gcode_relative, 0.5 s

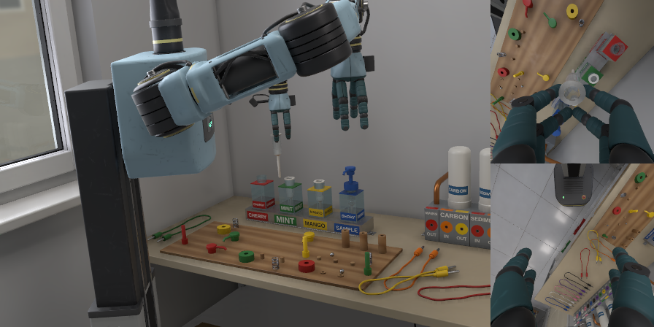R 410 -17 1257, 0 0 -100, 0 100 0, 112, tips 19 -66 131, 19 66 131, -19 66 131, -19 -66 131. L 287 594 1106, 1 -1 -100, 0 100 -1, 21, tips 19 19 130, 19 -19 131, -19 -7 127, -19 8 127. Base. Camera 234 -1265 1482, -4 97 -24, 100 2 -8

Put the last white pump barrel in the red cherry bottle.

T1 G91 G1 X0.3 Y-0.3 Z-0.1
T2 G91 G1 X-39.4 Y97.2 Z-9.5 A0.1 B0.2 C-3.1 S6.6
